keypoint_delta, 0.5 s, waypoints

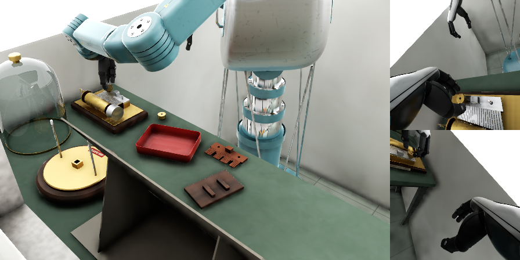R -66 522 1275, 0 100 0, -98 0 22, 55, tips 15 12 124, 21 82 126, 4 82 125. L -273 534 1027, 0 100 -2, -7 -2 -100, 31, tips 15 -24 124, 24 -69 125, 6 -70 125. Base. Camera 617, -1 57 82, 100 1 0

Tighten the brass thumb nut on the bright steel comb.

R500500500504500499495500501t500499500i500501500m500500500 L501498500546501519453499487t500500500i500500500m500500500 B500500500
